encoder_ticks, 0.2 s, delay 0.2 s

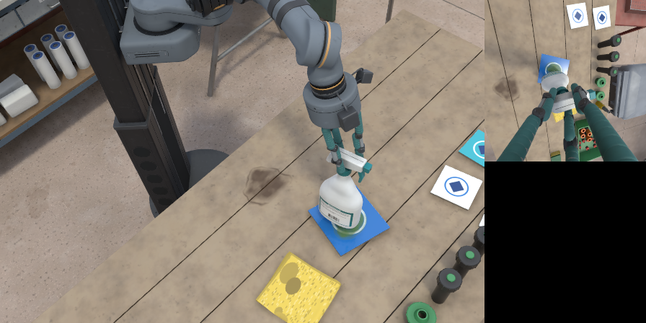R joints 17 42 45 54 -16 80 12, 516 -485 294, 21 -14 -97, 97 -7 23, 36. Torso joints 907. Base. Camera 403 -1088 1190, -10 56 -83, 99 2 -10
2237,2528,2563,2659,1867,2956,2183,36,907,0,0,2048

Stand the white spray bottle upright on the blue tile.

2206,2531,2599,2659,1882,2903,2225,18,907,0,0,2048
